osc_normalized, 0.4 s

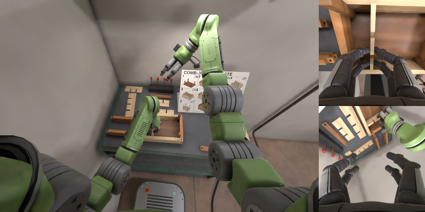R 619 12 369, -17 55 -82, -88 30 38, 69, tips 18 -42 146, 18 42 146, -18 42 146, -18 -42 147. L 444 80 78, 0 -1 -100, 2 -100 1, 2, tips 19 9 146, 18 -9 146, -18 -9 146, -18 9 146. Base. Head 6 54. Camera 107 7 802, 58 6 -82, 10 -100 0

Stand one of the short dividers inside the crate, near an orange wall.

[0.000, 0.000, 0.000, 0.000, 0.000, 0.000, -0.08, 0.000, 0.000, 0.000, 0.000, 0.000, 0.000, 0.000, 0.000, 0.000, 0.000, 0.000, 0.000, 0.001, 0.000, -0.004, 0.000, 0.000, 0.000, 0.95, 0.000, 0.103, 0.048, 0.000, -0.139, 0.066, 0.000, -0.147, 0.074, 0.000, 0.150, 0.076, 0.000, 0.000, 0.000, 0.000, 0.000]
